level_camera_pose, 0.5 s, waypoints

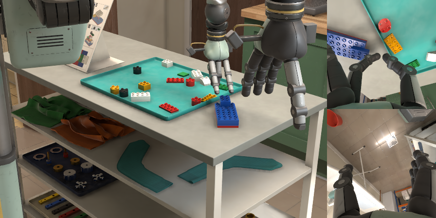R 189 357 838, 0 100 0, -29 0 96, 126, tips 0 -75 145, 23 74 147, 0 74 147, -23 74 147. L 159 622 1627, -1 100 0, -20 0 98, 3, tips 0 11 145, 23 -102 130, 0 -10 147, -23 -101 131. Base. Camera 702, 0 40 92, 100 1 0
R547589459500600500471500596126t500500500i500500500m500500500r500500500 L540656657499600500480500598003t500500500i500500500m500500500r500500500 B500500500

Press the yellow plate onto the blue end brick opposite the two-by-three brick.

L537658663499600500538500592003t500499500i500498498r500497497
